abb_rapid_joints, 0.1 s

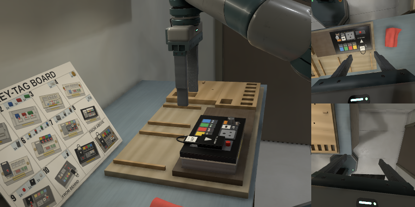R joints 101 62 -79 122 -74 105 -118, 476 -330 216, 0 0 -100, 0 -100 0, 128. L joints 99 77 -78 106 -82 109 37, 487 521 215, 1 0 -100, -12 99 0, 86. Torso joints 618. Base. Camera 210 1177 469, 46 -81 -36, -88 -46 -7
T_ROB_R: MoveAbsJ [101.1,61.9,-79.2,121.7,-74.5,104.5,-117.7], vmax, fine, tool0;
T_ROB_R: g_MoveTo 128.0;
T_ROB_L: MoveAbsJ [98.7,77.4,-77.6,105.8,-82.3,109.0,37.0], vmax, fine, tool0;
T_ROB_L: g_MoveTo 85.9;
Set_torso [618.0];
Set_base [0.0,0.0,0.0];

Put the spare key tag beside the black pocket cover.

T_ROB_L: MoveAbsJ [100.0,76.4,-76.9,103.7,-82.4,111.3,36.1], vmax, fine, tool0;
T_ROB_L: g_MoveTo 94.9;
Set_base [0.0,-0.1,0.0];
